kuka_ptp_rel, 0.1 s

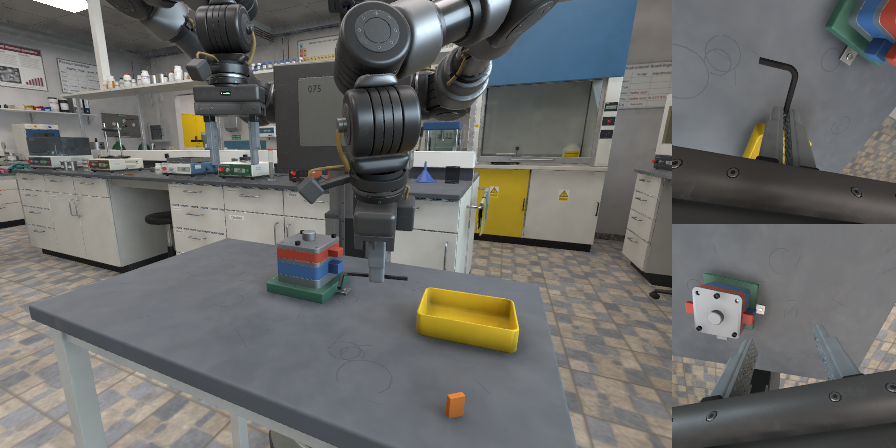R joints 123 17 -105 117 -71 26 -5, 440 -112 244, 0 0 -100, 26 -97 0, 60. L joints 105 12 -126 79 -66 37 -110, 537 165 93, -30 -4 -95, -95 -8 30, 4. Torso joints 758. Camera 988 234 267, -94 -27 -23, -27 96 0

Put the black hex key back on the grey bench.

R: PTP_REL {A1 -0.03, A2 0.12, A3 -0.05, A4 -0.01, A5 0.01, A6 -0.02, A7 -0.13}
L: PTP_REL {A1 -0.65, A2 -0.45, A3 -0.77, A4 1.14, A5 2.83, A6 -5.14, A7 -3.44}
L: GRIP(0.5)
